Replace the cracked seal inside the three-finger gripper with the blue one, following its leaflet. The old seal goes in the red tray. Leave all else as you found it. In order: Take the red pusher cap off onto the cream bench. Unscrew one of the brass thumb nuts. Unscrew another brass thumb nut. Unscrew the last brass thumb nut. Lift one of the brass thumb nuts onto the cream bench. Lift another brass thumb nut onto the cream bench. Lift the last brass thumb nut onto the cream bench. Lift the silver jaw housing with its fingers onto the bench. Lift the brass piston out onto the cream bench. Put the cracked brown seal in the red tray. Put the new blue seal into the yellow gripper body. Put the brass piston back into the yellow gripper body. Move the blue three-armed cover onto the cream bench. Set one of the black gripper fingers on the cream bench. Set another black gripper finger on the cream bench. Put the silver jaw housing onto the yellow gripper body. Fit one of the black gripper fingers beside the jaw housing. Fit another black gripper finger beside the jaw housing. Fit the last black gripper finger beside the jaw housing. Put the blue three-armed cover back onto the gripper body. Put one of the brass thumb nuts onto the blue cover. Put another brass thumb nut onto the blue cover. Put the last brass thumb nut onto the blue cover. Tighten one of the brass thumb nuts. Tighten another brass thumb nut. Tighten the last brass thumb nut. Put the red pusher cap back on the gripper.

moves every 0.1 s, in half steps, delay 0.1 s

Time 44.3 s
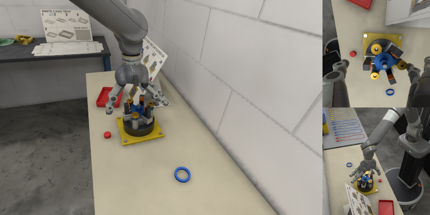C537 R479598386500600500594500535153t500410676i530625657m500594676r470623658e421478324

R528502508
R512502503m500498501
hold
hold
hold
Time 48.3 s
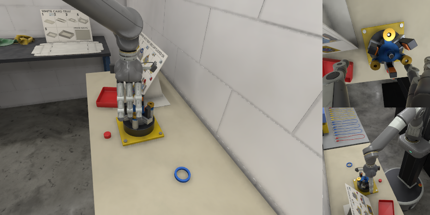C537 R476598394500600499514499401153t500411676i530625657m500597674r470623658e411484339

R540500516m500485506
R524502499m500483507
R495500464m500485506
R462498440m500497501
R437496479m500502499
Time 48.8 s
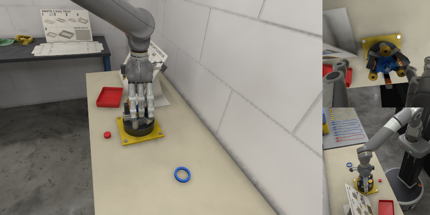C537 R482598391500600499518499402149t500410676i530625657m500582680r470623658e412482336

R437498531m500505498
R473502542
R512502522
R532500502
R542498498
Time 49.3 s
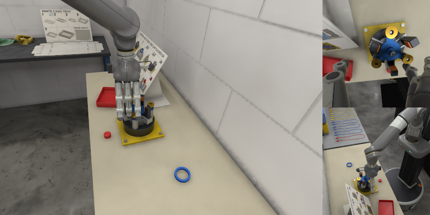C537 R473598395500600499516499401153t500411676i530625657m500588678r470623658e409482338

R548498510
R549496519m500492503
R537500516m500485506
R524502499m500483507
R495500464m500485506
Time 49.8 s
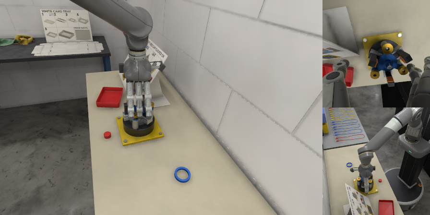C537 R483598396500600499517499401153t500411676i530625657m500591677r470623658e415486340

R462498440m500496502
R437496479m500502499
R437498531m500505498
R473504542
R512502522
